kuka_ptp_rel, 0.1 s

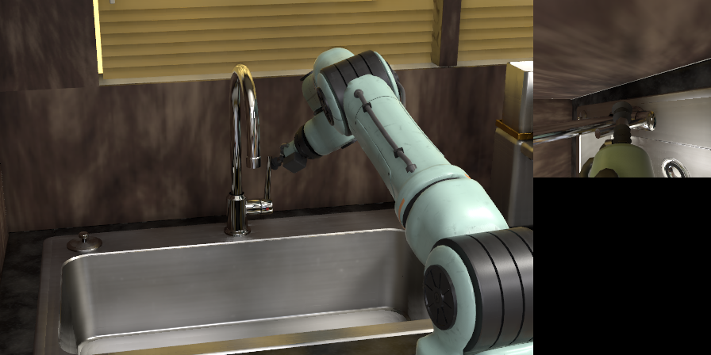R joints 84 69 -21 43 81 45 143, 322 -915 1011, 52 -63 -58, -80 -11 -59, 40. Camera 655 718 1595, -18 -92 -34, -98 19 -1

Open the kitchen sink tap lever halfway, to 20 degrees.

PTP_REL {A1 -0.36, A2 0.40, A3 0.09, A4 -0.37, A5 -0.05, A6 -0.46, A7 0.28}
